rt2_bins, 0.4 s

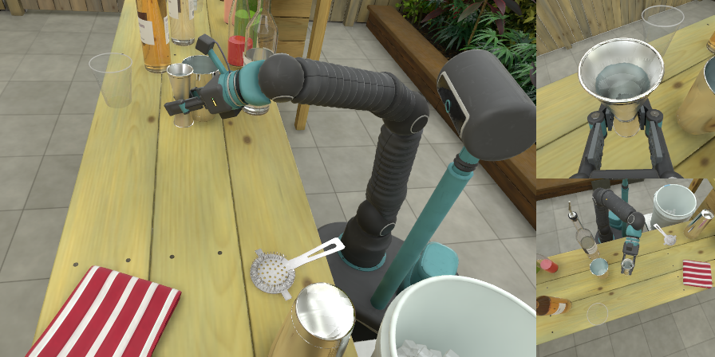R 483 407 1063, 85 19 -49, 21 -98 -1, 26. Camera 29 889 1499, 31 -65 -69, -85 -52 10

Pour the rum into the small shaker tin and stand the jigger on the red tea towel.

0 156 117 119 129 127 87 255
